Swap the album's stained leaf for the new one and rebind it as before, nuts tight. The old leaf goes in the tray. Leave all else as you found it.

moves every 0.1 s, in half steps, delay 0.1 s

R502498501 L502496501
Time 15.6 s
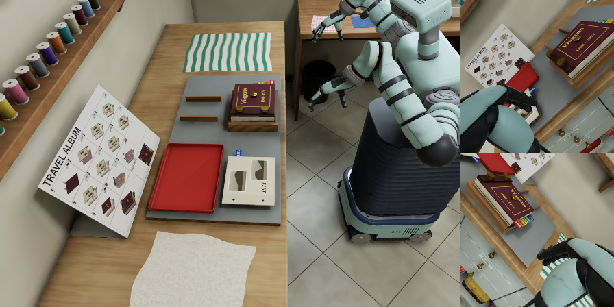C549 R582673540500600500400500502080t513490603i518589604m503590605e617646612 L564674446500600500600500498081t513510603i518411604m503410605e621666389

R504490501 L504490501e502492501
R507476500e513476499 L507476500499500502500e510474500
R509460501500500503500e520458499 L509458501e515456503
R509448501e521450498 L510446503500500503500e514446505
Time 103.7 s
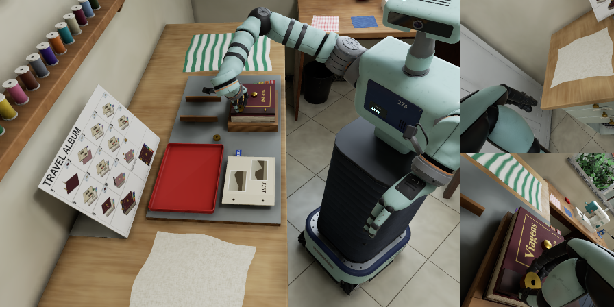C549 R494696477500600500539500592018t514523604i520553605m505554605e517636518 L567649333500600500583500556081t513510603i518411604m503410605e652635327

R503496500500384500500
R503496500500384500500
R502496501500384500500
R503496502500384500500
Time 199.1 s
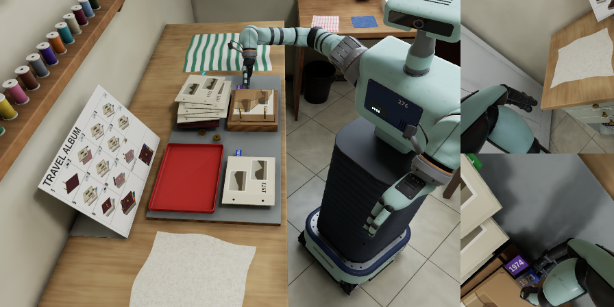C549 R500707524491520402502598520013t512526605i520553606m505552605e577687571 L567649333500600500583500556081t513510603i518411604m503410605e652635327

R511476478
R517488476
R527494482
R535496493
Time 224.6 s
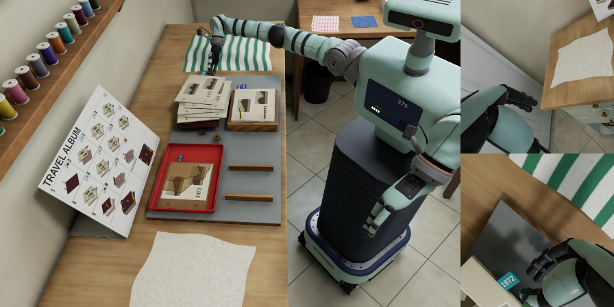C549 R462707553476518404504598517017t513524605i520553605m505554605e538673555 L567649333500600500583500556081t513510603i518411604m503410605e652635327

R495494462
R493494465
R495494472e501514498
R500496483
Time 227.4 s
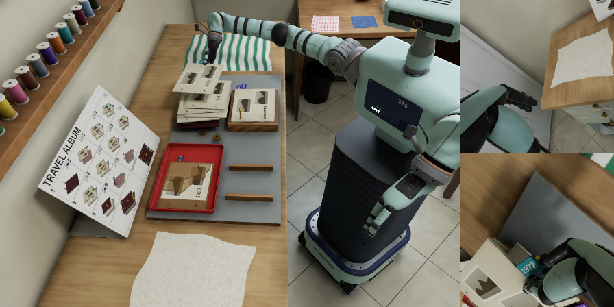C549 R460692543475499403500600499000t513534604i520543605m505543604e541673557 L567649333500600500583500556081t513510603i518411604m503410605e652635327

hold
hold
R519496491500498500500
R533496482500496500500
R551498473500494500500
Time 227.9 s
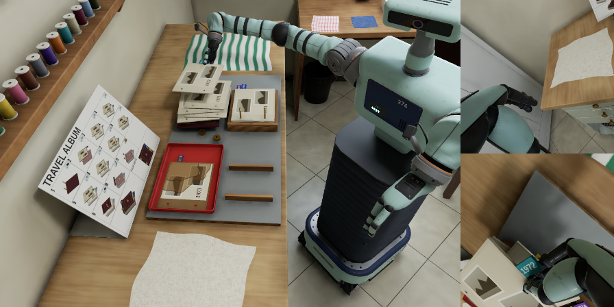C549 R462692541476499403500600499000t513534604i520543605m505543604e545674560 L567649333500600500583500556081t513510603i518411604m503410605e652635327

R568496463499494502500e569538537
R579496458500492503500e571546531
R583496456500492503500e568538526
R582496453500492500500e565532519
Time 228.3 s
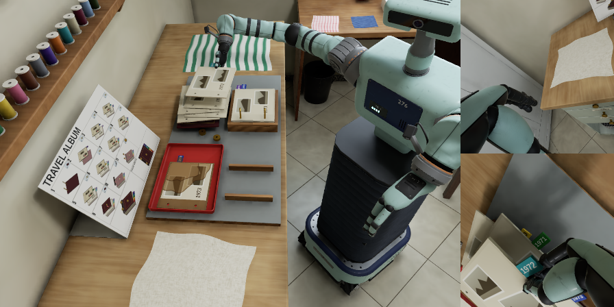C549 R476693533480500402499600500000t513534604i520543605m505543604e561682568 L567649333500600500583500556081t513510603i518411604m503410605e652635327

R584496451498490499500
R584498454499490502500
R584500457499490502500
R582500467
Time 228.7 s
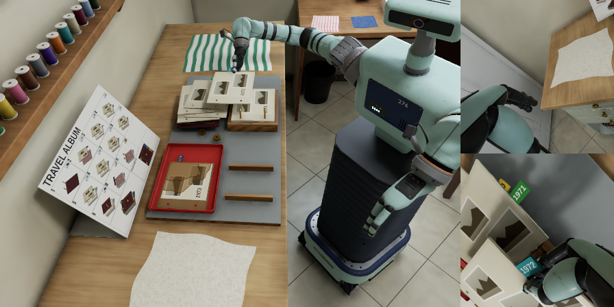C549 R494693523485500401498600501000t514534604i520543605m505543604e576689570 L567649333500600500583500556081t513510603i518411604m503410605e652635327

R577502478
R557506489
R535508495
R517506497
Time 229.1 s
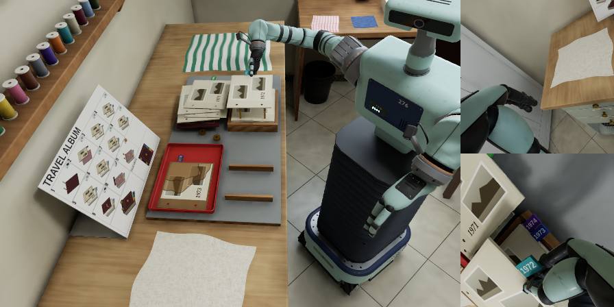C549 R508694519486500401498600500000t514534604i520543605m505543604e585692570 L567649333500600500583500556081t513510603i518411604m503410605e652635327

R506500499
R503498500500498500500
Rt508546460i491473482m498478485
hold
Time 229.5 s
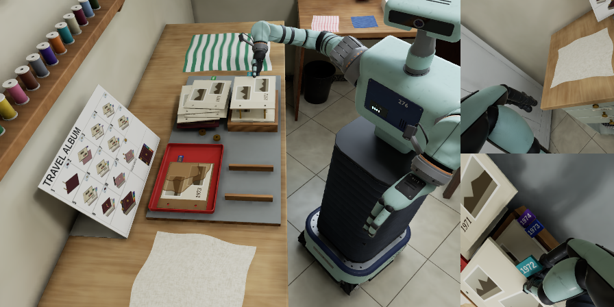C549 R510695518487500401498600500000t514534604i520543605m505543604e587693570 L567649333500600500583500556081t513510603i518411604m503410605e652635327

hold
R500494500
hold
R500496500
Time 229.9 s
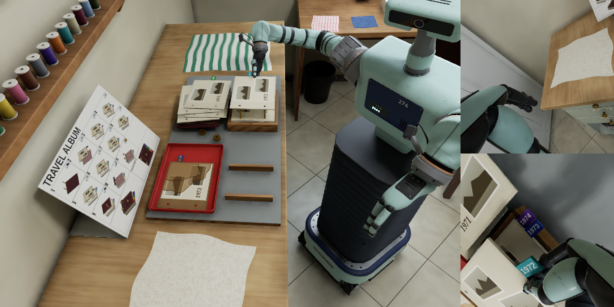C549 R509694518488500401498600500000t513534604i520543605m505543604e587692570 L567649333500600500583500556081t513510603i518411604m503410605e652635327

hold
hold
hold
R504496501
R507496500
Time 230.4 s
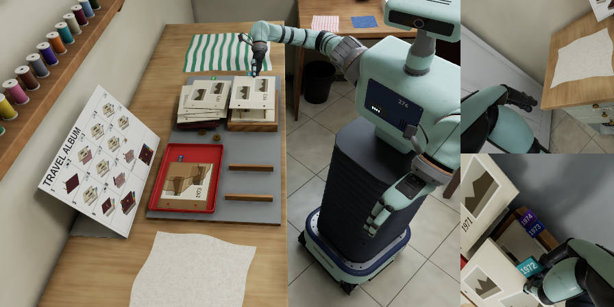C549 R509694518488500401498600500000t513534604i520543605m505543604e586692570 L567649333500600500583500556081t513510603i518411604m503410605e652635327

hold
hold
hold
R501504498
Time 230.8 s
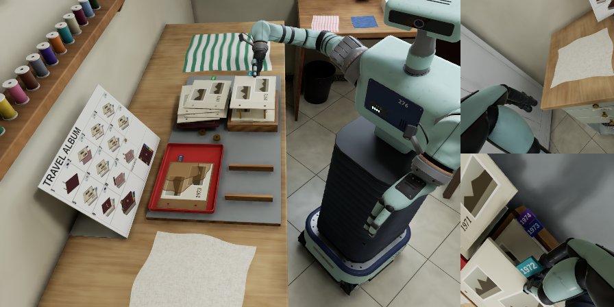C549 R510694518488500401498600500000t513534604i520543605m505543604e587692570 L567649333500600500583500556081t513510603i518411604m503410605e652635327

R501512498
R503514500
R503516500e502514494
R503524500
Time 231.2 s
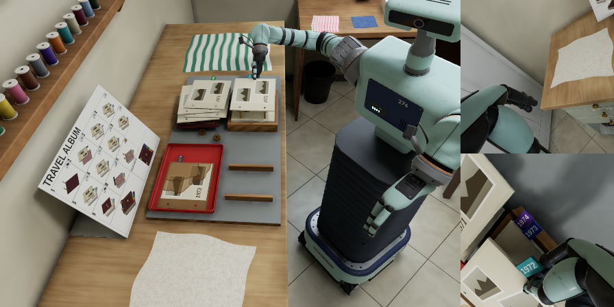C549 R510698518488500401498600500000t513534604i520543605m505543604e587693570 L567649333500600500583500556081t513510603i518411604m503410605e652635327

R503530500
R502518501503500500500
R502504501507500497500
R501498498508500499500
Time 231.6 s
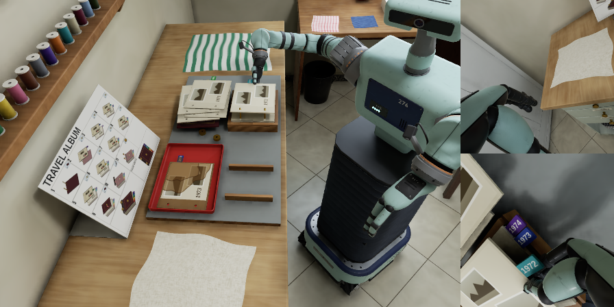C549 R510703518488501401499600501000t513534603i520543605m505544605e588696569 L567649333500600500583500556081t513510603i518411604m503410605e652635327

R501496498508500499500
R501496498508500499500
R501496498507500500500
R501496498506498499500
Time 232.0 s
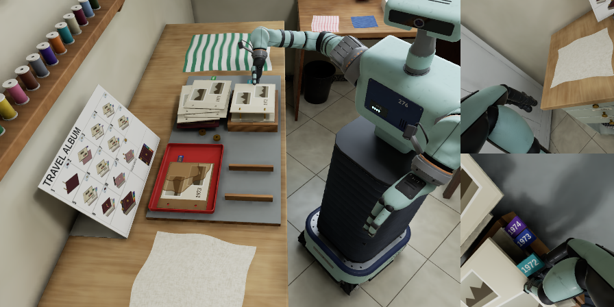C549 R509703518488508401500600508000t513534603i520543605m505544605e587693570 L567649333500600500583500556081t513510603i518411604m503410605e652635327

R501496498506498499500
hold
Rt509545461i491472481m497476483
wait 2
R504496501
hold
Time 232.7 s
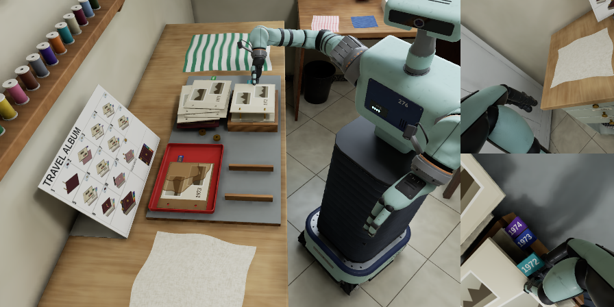C549 R509703518489511401501599511000t513534603i520543605m506544605e586691571 L567649333500600500583500556081t513510603i518411604m503410605e652635327

R500498500
hold
R501496498
R502496497
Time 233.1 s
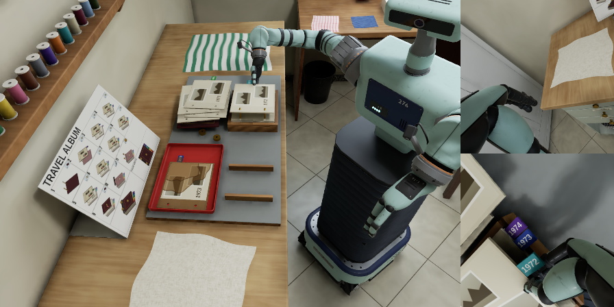C549 R509703518489511401501599511000t513534603i520543605m506544605e586691571 L567649333500600500583500556081t513510603i518411604m503410605e652635327

R505496496
R507496497
R506496499
R504496501
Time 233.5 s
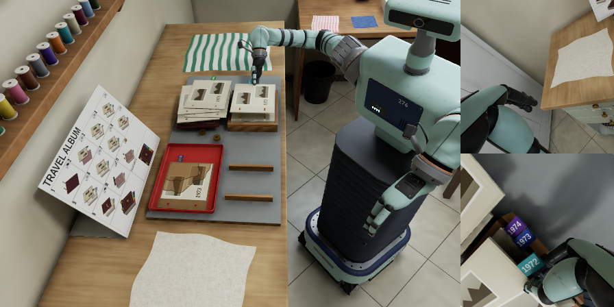C549 R509703518489511401501599511000t513534603i520543605m506544605e586691571 L567649333500600500583500556081t513510603i518411604m503410605e652635327

hold
R500498503
R500498500
hold
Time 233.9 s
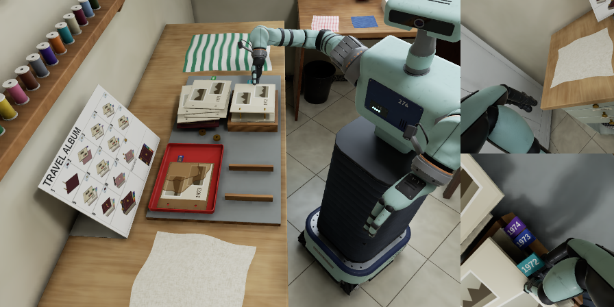C549 R509703518489511401501599511000t513534603i520543605m506544605e587691571 L567649333500600500583500556081t513510603i518411604m503410605e652635327

hold
Rt506538474i493478487m498481487
R503496500503500500500t501515494i498492497m499493497
Rt500499500i500501500m500501500
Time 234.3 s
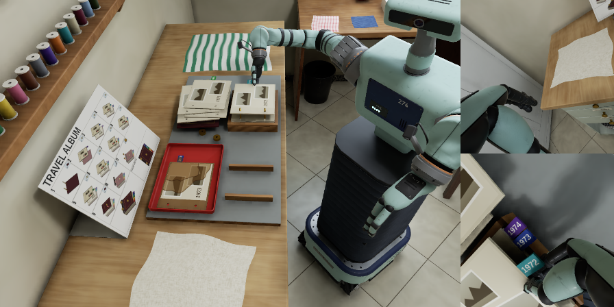C549 R509703518489512401501599512000t513534604i520544606m505544605e586691571 L567649333500600500583500556081t513510603i518411604m503410605e652635327

Rt500499500i500501500
R502496497504500501500t500499499i499501499m500502499
R501494498508500499500t500499499i499502499m500502499
R502492501508500499500t500496499i500506499m500507500
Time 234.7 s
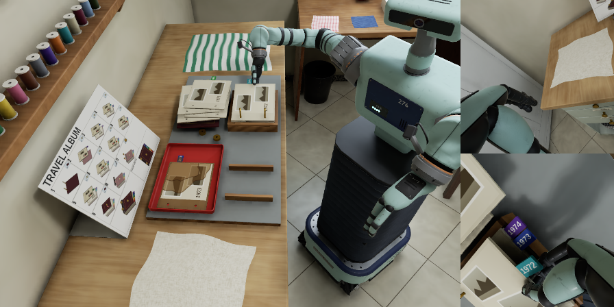C549 R509703518489514402501599514002t513531604i520546605m505545605e586690571 L567649333500600500583500556081t513510603i518411604m503410605e652635327

R502492501508500499500t500492501i500510500m500510501
R503492500508500499500t500494501i500507500m500510500
R502492501508498499500t500497501m500509500
R492494504507498500500
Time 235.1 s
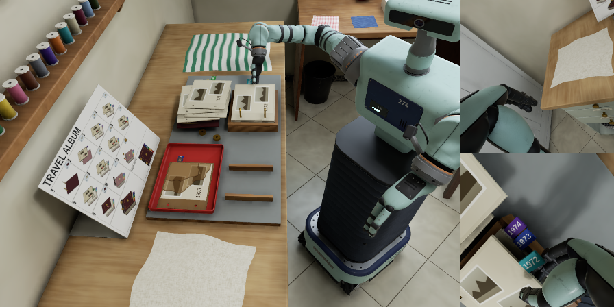C549 R509702518490522403503598522018t513524604i520555605m505556605e584686572 L567649333500600500583500556081t513510603i518411604m503410605e652635327

R483496507504500501500i500499500m500501500
R484500518500500500500m500497500
R492506529494500501500m500496500
R499520526492500501500i500498500
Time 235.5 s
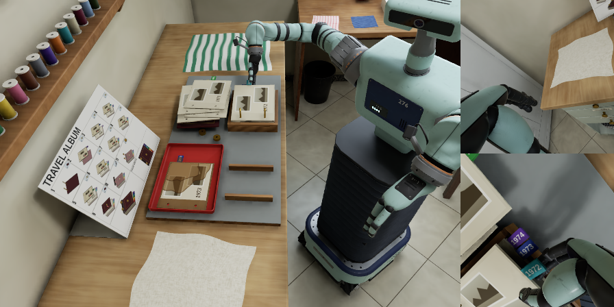C549 R506703522490522403502598522018t513524604i520555605m505556605e582684573 L567649333500600500583500556081t513510603i518411604m503410605e652635327

R502528518489500502500
R504520530492500501500
R504510547
R488502555499502502500e493490503
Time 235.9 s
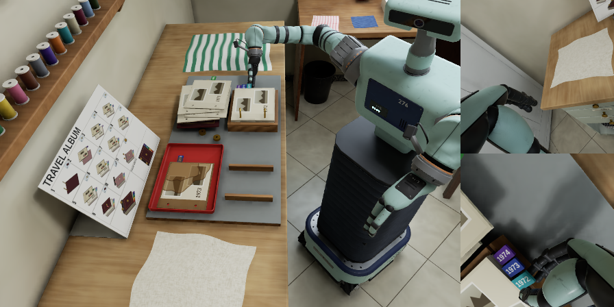C549 R506708530490516402502599516016t513524604i520553605m505554605e584686572 L567649333500600500583500556081t513510603i518411604m503410605e652635327

R467498557i500501500e470486501
R441496556501502498500e441476497
R421494552503504500500
R414496552
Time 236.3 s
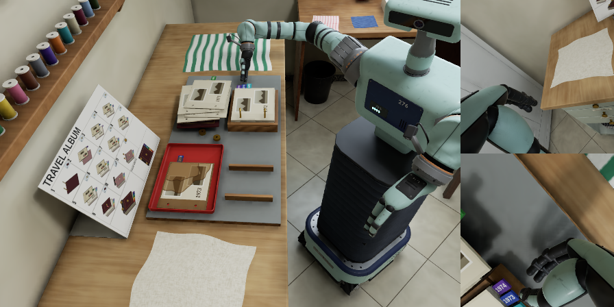C549 R493708542489516402502599516017t513524604i520554605m505554605e572681572 L567649333500600500583500556081t513510603i518411604m503410605e652635327

R414496549503504500500
R416494536503506500500
R419492521
R437492502
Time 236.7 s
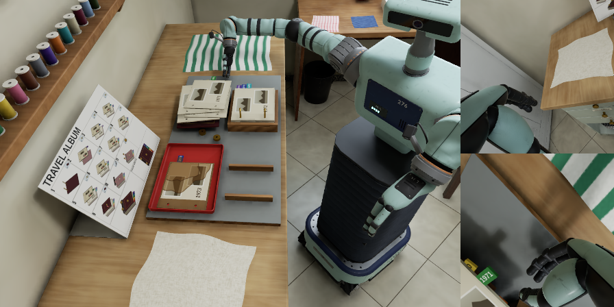C549 R474708551487516402503599515017t513524604i520554605m505554605e550674564 L567649333500600500583500556081t513510603i518411604m503410605e652635327

R458492490
R481494492503502502500
hold
hold
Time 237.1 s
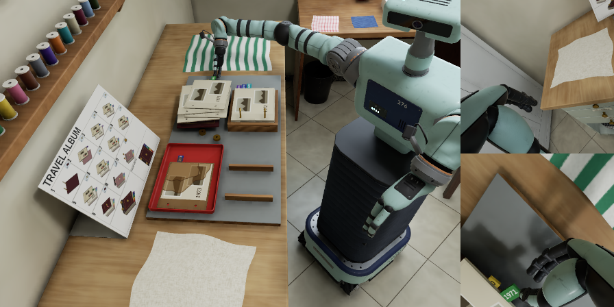C549 R469708549486517402502599517017t513524604i520554605m505554605e544673560 L567649333500600500583500556081t513510603i518411604m503410605e652635327

R503496500
hold
hold
R502496497
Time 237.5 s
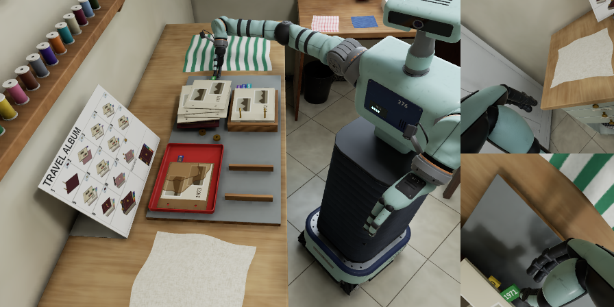C549 R468708549486517402502599517017t513524604i520554605m505554605e544673560 L567649333500600500583500556081t513510603i518411604m503410605e652635327

R502498497
R503498500
hold
hold
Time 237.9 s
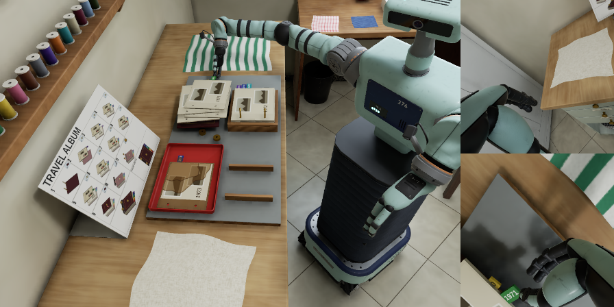C549 R468708549486517402502599517017t513524604i520554605m505554605e544673560 L567649333500600500583500556081t513510603i518411604m503410605e652635327

hold
R503494490
R501494478
R501494471
R500494466500502500500
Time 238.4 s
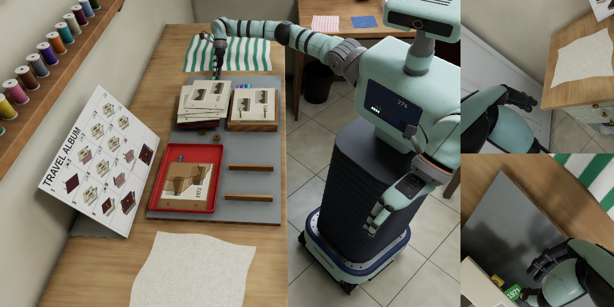C549 R468708547486517402502598517017t513524604i520554605m505554605e545674560 L567649333500600500583500556081t513510603i518411604m503410605e652635327

R498494462
R498494462e503516500
R498494464e500518497
R499496470
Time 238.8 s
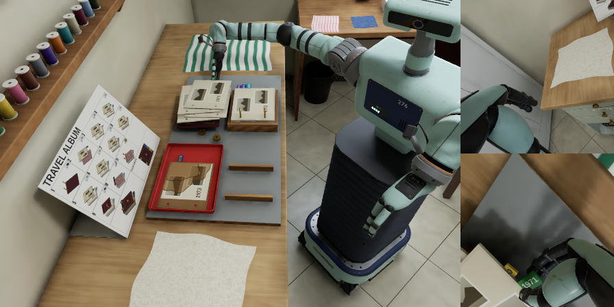C549 R467707538485517403502598517017t513524604i520554605m505554605e547677561 L567649333500600500583500556081t513510603i518411604m503410605e652635327

R502496484
R503494495
R503496500
hold
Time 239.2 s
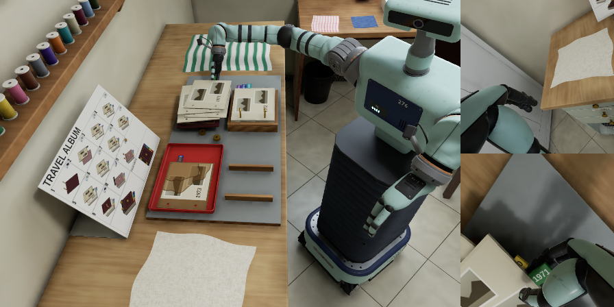C549 R466707535485517403502598517017t513524604i520554605m505554605e547678561 L567649333500600500583500556081t513510603i518411604m503410605e652635327

R503496500t500502500i500497500m500498501
Rt500504500i500495500m500496501
Rt500504500i500495500m500496500
Rt500504500i500495500m500494500
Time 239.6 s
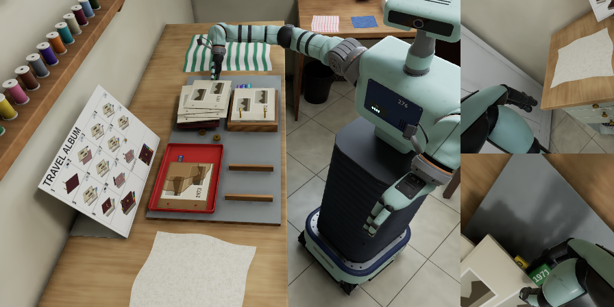C549 R466707535485517403502598517013t513526604i520552605m505553606e547678561 L567649333500600500583500556081t513510603i518411604m503410605e652635327

Rt500504500i500495500m500494500
Rt499504500i500494500m500495500
Rt499504500i500494500m500494500
Ri500497499
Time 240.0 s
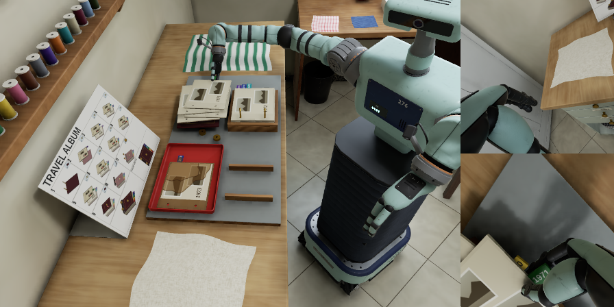C549 R466707535485517403502598517002t513531605i521546606m505546606e547678561 L567649333500600500583500556081t513510603i518411604m503410605e652635327

Rt503520491i497489495m499490494
Rt506539475i494481489m498482487
R503494500498500499500t510547458i492474483m497476480
R503484500494500501500t510545460
